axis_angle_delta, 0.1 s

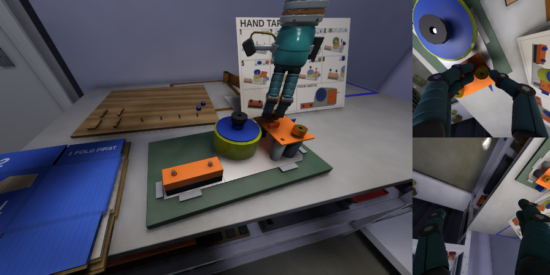R 344 -250 275, 32 -12 -94, 35 94 0, 126, tips 0 -75 146, 12 74 147, -12 74 147. L 505 41 104, 1 -1 -100, 98 17 1, 27, tips 0 23 145, 12 -21 146, -12 -21 146. Base. Head 28 40. Camera 183 40 254, 68 36 -64, 47 -88 0

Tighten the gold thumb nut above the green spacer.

left rotation: 0.00 0.00 1.00 28.5; gripper: 2.7; thumb: 0.0 0.0 0.0; index: 0.0 0.0 0.0; middle: 0.0 0.0 0.0
base: 0.0 0.0 0.0
head: 0.0 -0.1
